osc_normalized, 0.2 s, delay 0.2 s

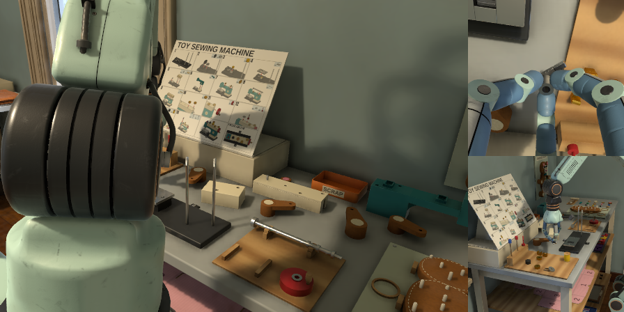R 377 390 73, 0 0 -100, 38 93 0, 9, tips 0 -12 147, 11 7 147, -11 7 146. Base. Camera -208 -283 435, 76 53 -37, 58 -81 5

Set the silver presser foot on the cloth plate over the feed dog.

[-0.139, -0.139, -0.015, 0.013, 0.018, 0.525, 1.00, 0.000, 0.000, 0.000, 0.000, 0.000, 0.000, 0.000, 0.000, 0.000, 0.000, 0.000, 0.000]
